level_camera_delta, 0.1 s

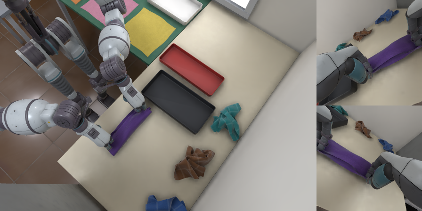R -244 1019 200, -1 100 1, 77 1 -63, 0, tips 21 53 151, 29 68 154, 6 65 153. L -109 1019 364, 0 100 -1, -78 0 63, 0, tips 21 -51 151, 30 -69 154, 6 -65 152. Base. Camera 1047, 0 94 34, 100 0 0

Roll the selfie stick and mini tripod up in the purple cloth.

R498503502500500500501t503519492i500485494m501496498 L497504502t502481492i500514494m500501499 B500500500
